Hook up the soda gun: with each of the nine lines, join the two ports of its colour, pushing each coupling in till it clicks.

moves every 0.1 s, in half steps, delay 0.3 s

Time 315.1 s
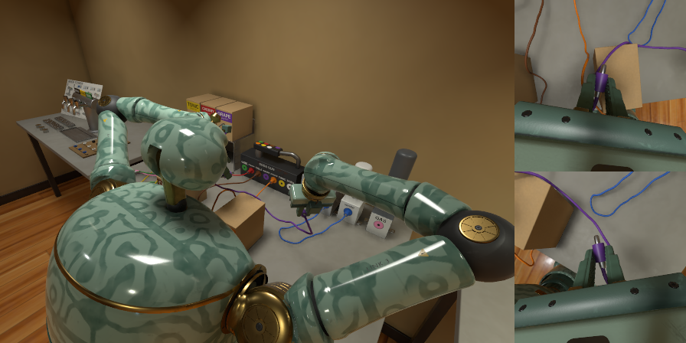C531 R533621391499591542600499503016e571562306 L474616433536590526559500419016e387565442

R495478491505550497500e475474529 L489492504503482498500e502502503
R497484495503536498500e481480523 L491494505502486499500
R498490497503522498500e488488514 L495496503502490499500
R498494497502512499500 L496496500
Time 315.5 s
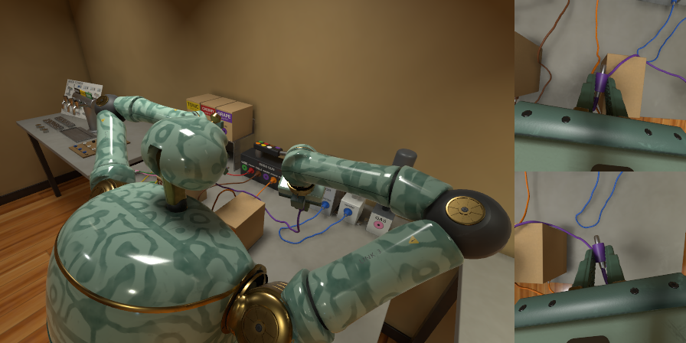C531 R532615390521588543590500456016e566556312 L471613436532588536574500433016e386565442

R499498498
hold
hold
hold
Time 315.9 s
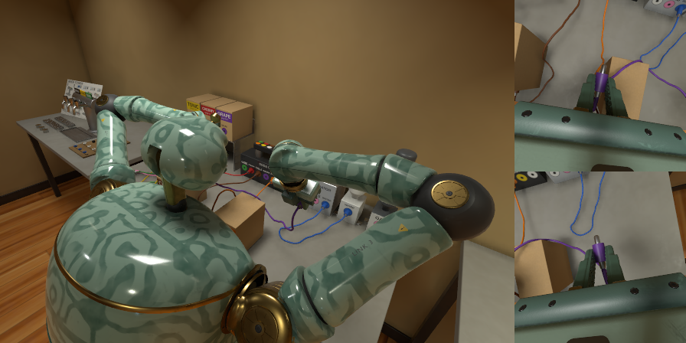C531 R531612389531586540579500439016e563553315 L470613437530587540579500439016e386564441

hold
L499500498
L498500497
hold
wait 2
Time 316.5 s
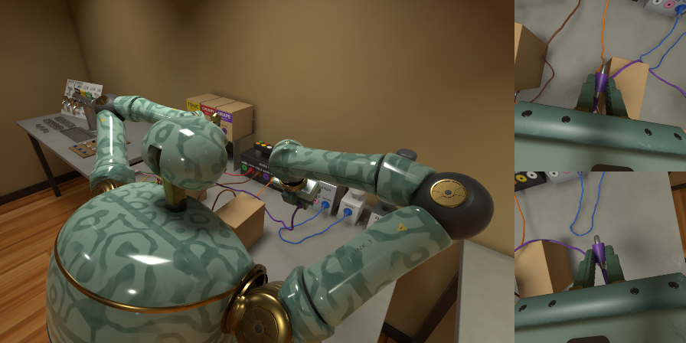C531 R531613390531586540579500439016e563553315 L470613437530587540579500439016e386564441

R502500508 L502500508
R508502521 L509502520
R515504540 L518506538
R521508555 L525508555
R527510570 L529510569
